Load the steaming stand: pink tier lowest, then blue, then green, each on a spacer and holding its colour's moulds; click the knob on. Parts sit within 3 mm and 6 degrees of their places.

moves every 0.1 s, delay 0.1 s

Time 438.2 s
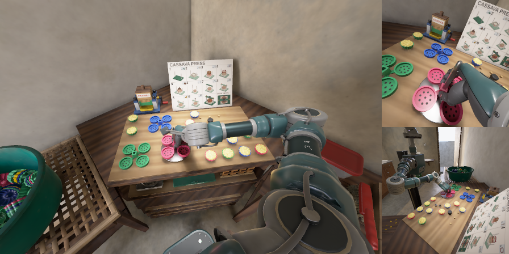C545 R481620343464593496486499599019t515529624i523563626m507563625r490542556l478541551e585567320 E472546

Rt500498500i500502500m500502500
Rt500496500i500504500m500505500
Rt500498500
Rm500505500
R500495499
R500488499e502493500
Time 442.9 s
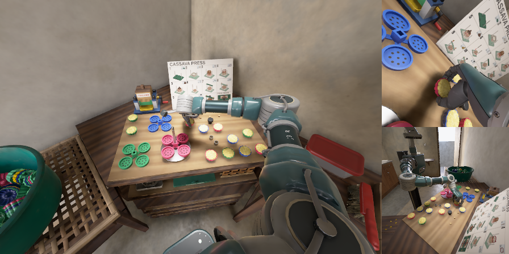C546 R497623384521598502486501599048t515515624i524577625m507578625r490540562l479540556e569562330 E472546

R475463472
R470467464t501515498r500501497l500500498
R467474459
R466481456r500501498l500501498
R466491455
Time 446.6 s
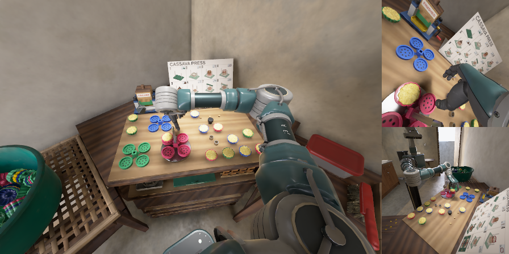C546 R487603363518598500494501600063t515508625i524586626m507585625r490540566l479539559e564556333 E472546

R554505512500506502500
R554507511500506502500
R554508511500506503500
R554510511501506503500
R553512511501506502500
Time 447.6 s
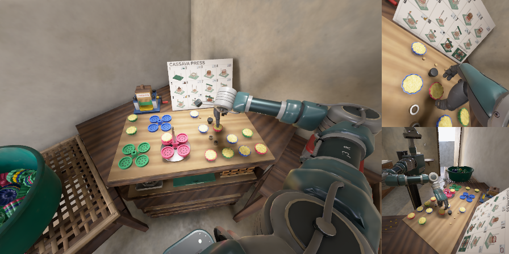C545 R536613376509600498512501599063t515508625i524586626m507585625r490540566l479539560e599556308 E472546

R501506499
hold
hold
hold
R499506499
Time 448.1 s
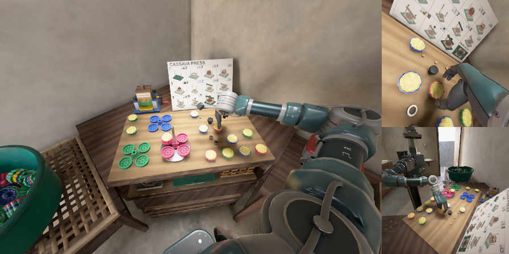C545 R537617376509600498512501599063t515508625i524586626m507585625r490540566l479539560e600556307 E472546

R499513499
R500519498
R500518498t500502500i500498500m500499500
R500515498t500504500i500499500m500498500
R499509499t500501500m500499500
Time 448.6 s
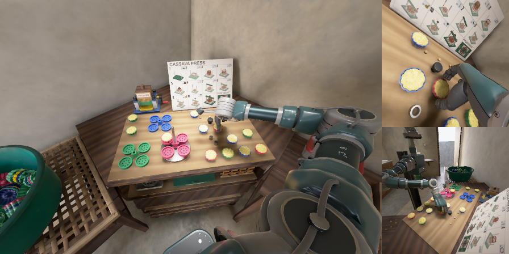C546 R538624376509600498512501599062t515508625i524585626m507585625r490540566l479539560e599557308 E472546

R499504499t500504500i500499500m500498500
Rt500499500m499500500
hold
Rt500502500i500498500m500497500
Rt500504500i500496500m500495500
Ri500496500
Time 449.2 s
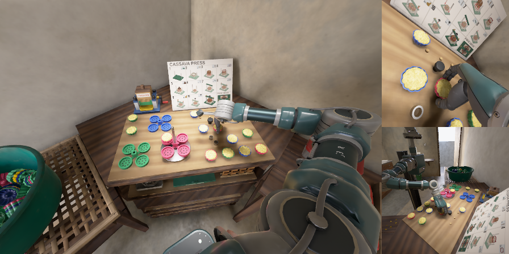C545 R537626376509600498512501599057t515511625i524583626m506582625r490540566l479539560e599558308 E472546

Rt500504500i500495500m500495500
Rt500504500i500495500m500495500
Rt500499500i500495500m501500500
Ri500498500m500501500
Rt500506499i500498499m500497499
Rt501513498i499496499m500494498r500500497l501501498
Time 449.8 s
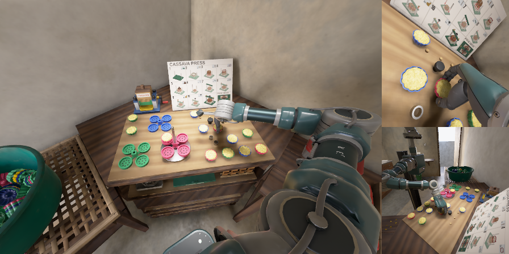C546 R537626376509600498512501599051t515512625i524577626m507579626r490540566l479539560e599558308 E472546

Rt501517498i499494499m500492498
Rt501515498i499493499l501501497
R498492498i499492499m500491498r500500497l501500497
R496484495
R488475487501499500500r500500497l500500498
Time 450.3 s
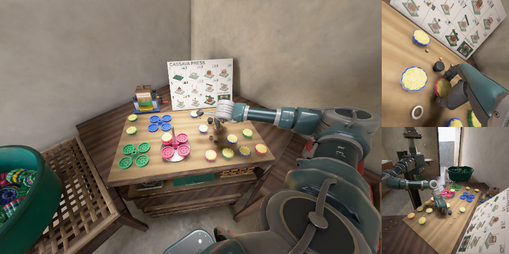C546 R537625376509600498512501599047t515515624i524577625m506578625r490540563l479540557e599558308 E472546

R478470479501498500500r500500497l500500498
R469469472500496500500e495493507
R464473469499496500500m500492499r499501497l500500498e490496511
R461478467500496500500e488499514
R460484465500496500500e482501518
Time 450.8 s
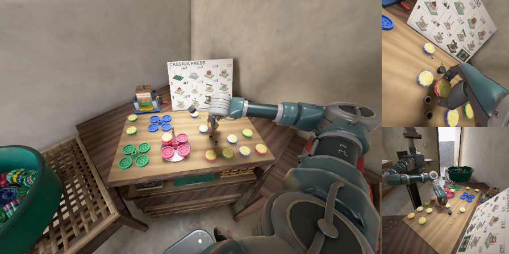C545 R526612366509600499508500600047t515515624i524576625m506577625r490540559l479540553e597556310 E472546

R459486464500495500500r500501499l500501499
R459489464499495500500
R458493463499496500500
R459497463500496500500t500515498r500501499l500501499
R461503465500496500500
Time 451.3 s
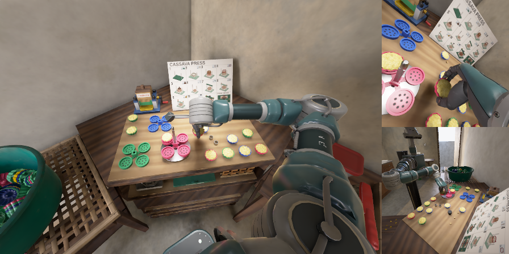C545 R506606349509600499500501600047t515515624i524576625m506577626r490542557l478541552e585557321 E472546

R466509468500496500500
R476513476
R486514485
R494512493
R498509497
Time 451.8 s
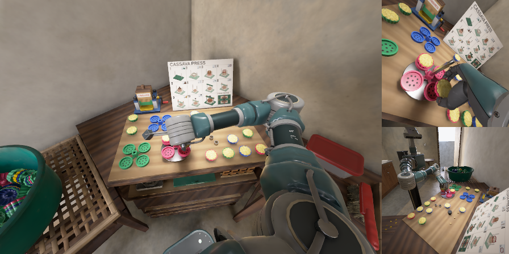C545 R492610335509600500495500600047t515515624i524576625m506577626r490542556l478541551e570561330 E472546

hold
hold
hold
R499503499500499500500
R500508499
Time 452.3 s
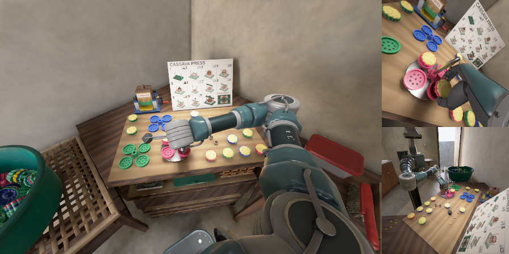C545 R492613335509600500495500600047t515515624i524576625m506577626r490542556l478541551e569562330 E472546

R500512498
R500513498t501511499i500495500m500494499
R499510499t500504500i500498500m500498500
R499505499t500499500i500501500m500501500
Rt500499500m500501500
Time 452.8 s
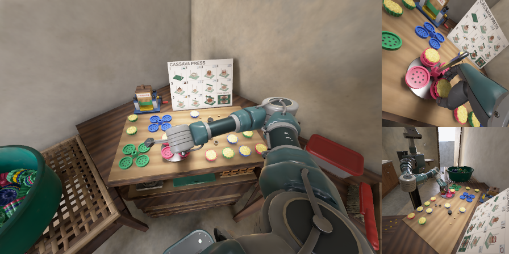C545 R492618335509600500495501600048t515514624i524577626m506578626r490542556l478541551e569565330 E472546

R500500498t500498500i500502500m500502500
Rt500498500i500503500m500503500
Rt500495500i500506500m500506500r500499501l500499501
Rt500496500i500506500r500497503l500499504
Rt500498500r500498506l500499503
Rl501499506
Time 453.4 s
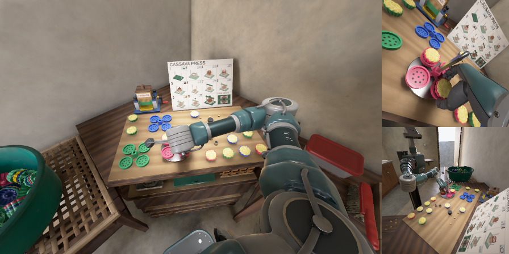C545 R492618335509600500495501600060t515509624i524584625m506584626r490540558l478540553e569565330 E472546

R500495499t500499500i500502500m500501500l501499504
R500487499r500500502l501499504
R507480502r500500502
R519476507r500500502
R534477514r500500502l500500501
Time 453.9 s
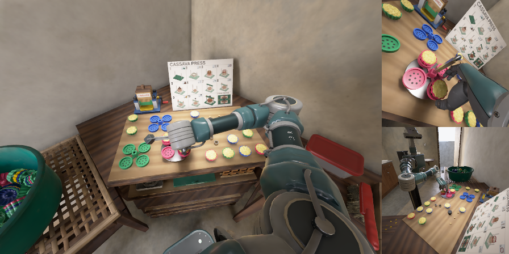C545 R494613336509600500495500600063t515508624i524586625m507585626r490540564l479539559e571563330 E472546

R546482518r500500502
R553491519
R556499518
R558504514
R559505509
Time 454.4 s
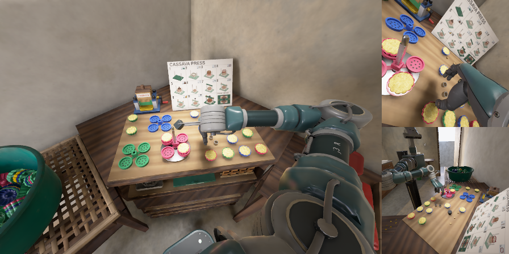C545 R518608345509600500494501600063t515508624i524586625m507585626r490540566l479539560e595556313 E472546

R560505503
R560504498
R560502495e528487433
R560501493e523489431
R559501491e515490434
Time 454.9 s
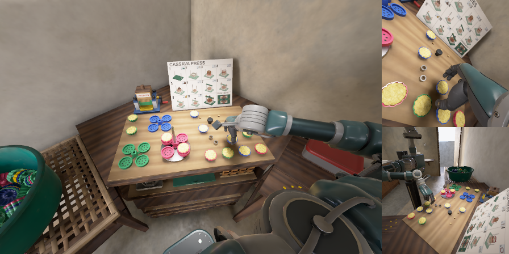C545 R548610346509600500494501600063t515508624i524586625m507585626r490540566l479539560e614549282 E472546

R560502490e509488437
R558503489e505487441
R556505489e501488448
R546508490
R533512493
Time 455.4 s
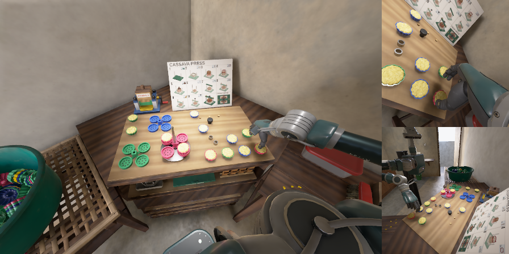C545 R577612342509600500494500600063t515508624i524586625m507585626r490540566l479539560e619544252 E472546

R518513496
R507511499
R500507500500500499500
R498503500
hold
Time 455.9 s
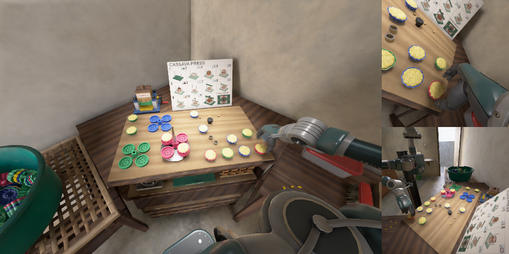C545 R584617340509600500494500600063t515508624i524586625m507585626r490540566l479539560e618542246 E472546

hold
hold
hold
R498500501
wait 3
R499506500
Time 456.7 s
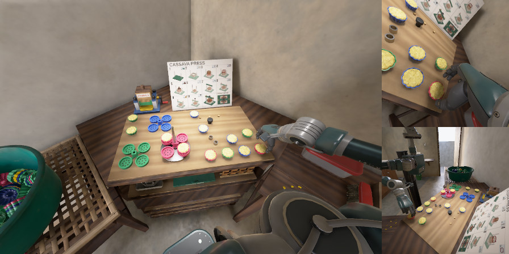C545 R584617340509600500495500600063t515508624i524586625m507585626r490540566l479539560e618542246 E472546

R500512499
R499518500
R499519500t500502500i500498500m500499500e501508507
R499516500t500505500m500497499e501509505
R499510499t500501500m500499500
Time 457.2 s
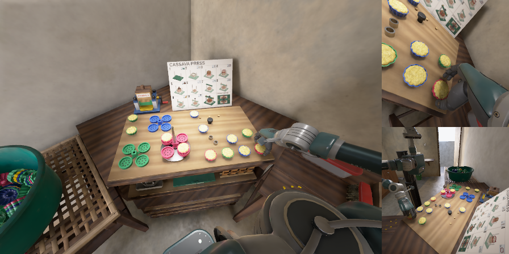C545 R584624341509600500495500600062t515508624i524585625m507585626r490540566l479539560e619544249 E472546

R499504499
Rm500501500
hold
Rt500505500i500495500m500495500
Rm500495500
Ri500495500m500495500
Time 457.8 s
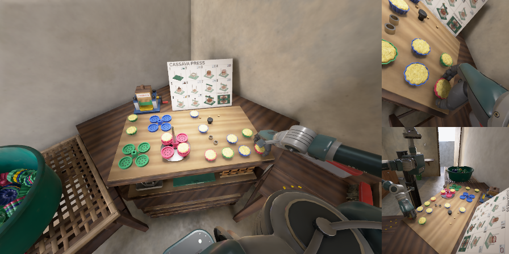C545 R584626340509600500495500600056t515511624i524582625m506582625r490540566l479539560e619545249 E472546

Rt500504500i500495500m500495500
Rt500499500i500495500m500498500
Ri500498500m500500499
Rt501506499m500498499
Rt501513499i499497500m500495499r500500497l500500498
Rt501517498i499494499m500493499l501500497
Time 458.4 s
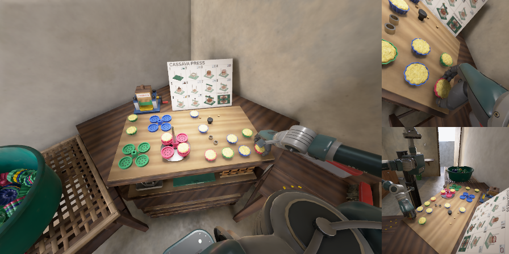C545 R584626340509600500495500600050t515513624i524578626m506579625r490540566l479539560e619545249 E472546

Rt501514499r500500497
R497495500t501515498i499491498m500491498r500500497l501501497
R495488501i499492499r500500497
R485479504500498500500l500500498
R471471507500494500500t500515498r500500497l500500498
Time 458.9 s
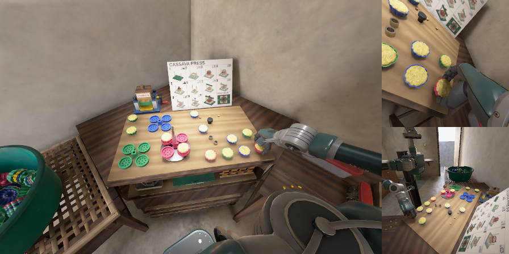C545 R583623341509600500495500600047t515515624i524577625m507578625r490540561l479540555e619545249 E472546

R457469510500491500500
R449473510500490500500r500501497l500501498e500506529
R444479509500489500500e499510536
R442483509500489500500e496510544
R440486508500489500500r499501499l500501498e493509549
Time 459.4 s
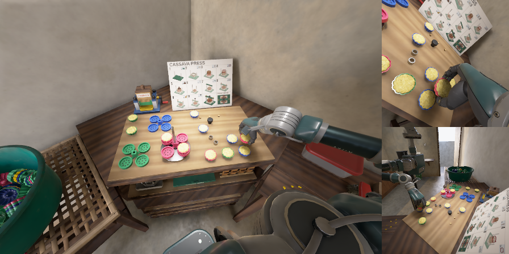C545 R560610345509600502479500598047t515515624i524577625m507578625r490541557l479541553e619546260 E472546

R440489508500489500500e490511551
R440492506500489500500
R440493506500489500500r500502499
R440495506500490500500
R440496506500490501500
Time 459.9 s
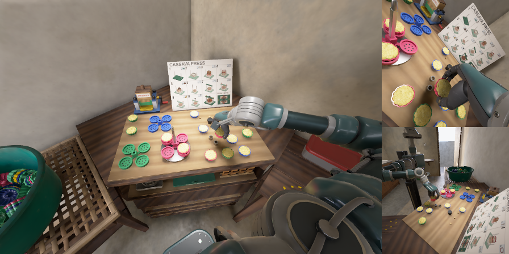C545 R531605349509600503460501592047t515515624i524577625m507578625r490542556l478542551e613551286 E472546

R440499505500489501500
R440500505501489501500
R441504505501489500500
R443507504501490500500
R452511503500491500500
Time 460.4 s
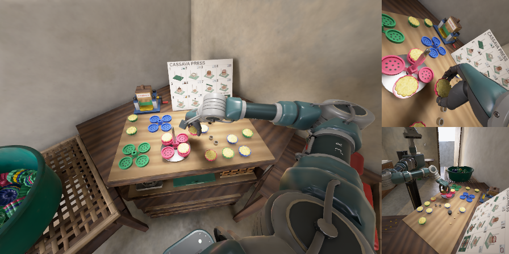C545 R501606352508600505444500583047t515515624i524577625m507578625r490543556l478542551e595556312 E472546

R465513501
R481513500500497500500
R492510499
R498506500
R500503499
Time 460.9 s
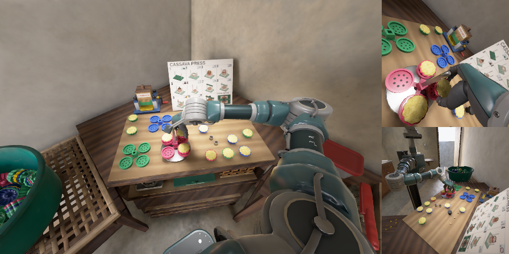C546 R489612353508600505438501579047t515515624i524577625m507578625r490543556l478542551e583560322 E472546

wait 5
R500499498
hold
hold
hold
R500503498e500496500
